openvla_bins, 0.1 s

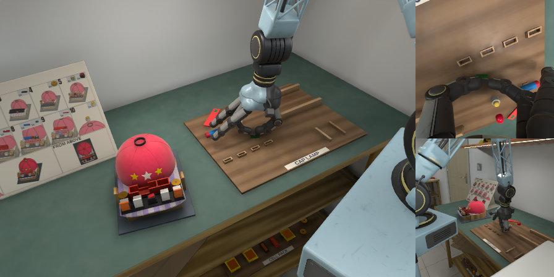R 138 -18 990, -7 77 64, -99 -1 -10, 7, tips 0 -16 158, 30 119 162, 0 14 160, -30 120 162. Camera 656, -6 -76 -64

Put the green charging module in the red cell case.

125 124 121 129 131 131 0 128 129 128 128 126 129 128 128 128 128 127 129
